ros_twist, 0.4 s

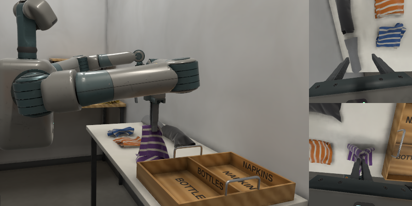R 541 -8 140, 0 0 -100, -5 -100 0, 8. L 689 489 187, 17 0 -99, -99 0 -17, 90. Base. Camera 49 -1138 445, 39 91 -16, 92 -39 4

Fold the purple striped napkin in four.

right_twist: {linear: {x: 0.089, y: -0.002, z: -0.031}, angular: {x: 0.00, y: 0.00, z: 0.00}}
right_gripper: {position: 0.005}
left_twist: {linear: {x: 0.000, y: 0.000, z: 0.000}, angular: {x: 0.00, y: 0.00, z: 0.00}}
left_gripper: {position: 0.090}
cmd_vel: {linear: {x: 0.000, y: 0.000}, angular: {z: 0.000}}
